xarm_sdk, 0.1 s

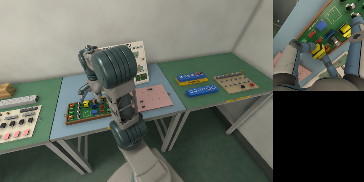R 537 -20 859, 0 0 -100, 92 -39 0, 28, tips 0 -22 157, 107 0 151, 0 25 157, -107 0 151. Base. Head -37 45. Camera 5 114 1436, 56 -42 -71, -60 -80 0
arm.set_servo_cartesian([537.1, -20.5, 859.4, 179.8, 0.2, 67.3])
arm.set_gripper_position(148)
arm.move_thumb(0.0, -22.3, 157.2)
arm.move_index(107.2, 0.0, 150.8)
arm.move_middle(0.0, 24.6, 157.3)
arm.move_ring(-107.3, 0.0, 150.6)
base.move(0.0, 0.0, 0.0)
head.move(-36.9, 45.5)

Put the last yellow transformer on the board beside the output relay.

arm.set_servo_cartesian([542.7, 33.5, 855.1, 179.9, 0.0, 67.4])
arm.set_gripper_position(71)
arm.move_thumb(0.0, -18.2, 155.5)
arm.move_index(106.9, 0.0, 151.0)
arm.move_middle(0.0, 17.3, 154.5)
arm.move_ring(-107.6, 0.0, 150.5)
head.move(-36.8, 45.5)
